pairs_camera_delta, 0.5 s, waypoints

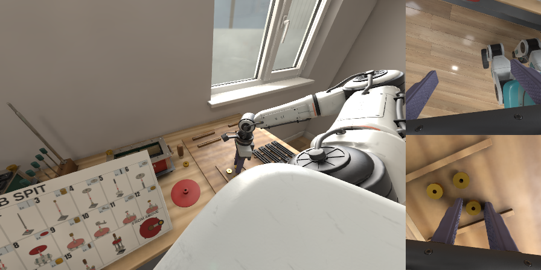R 172 158 673, 0 79 61, 5 -61 79, 38. L -312 276 -36, 0 79 61, 61 -48 62, 128. Base. Head -52 38. Camera 561, 0 -79 -61

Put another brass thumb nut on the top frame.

R: position x=+0 y=+2 z=+1 rotation rx=+0.1 ry=+0.0 rz=+0.1 grip=-38 | L: position x=+0 y=+0 z=+0 | base forward=+0 left=+0 turn_left=+0.0
